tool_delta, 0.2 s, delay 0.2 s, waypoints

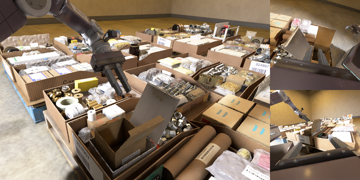R -76 343 2, 25 7 97, 96 -11 -24, 110. L -29 271 507, 49 59 -64, -79 -1 -62, 24. Camera 671, 2 47 88, 100 -4 0

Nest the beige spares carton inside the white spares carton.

done
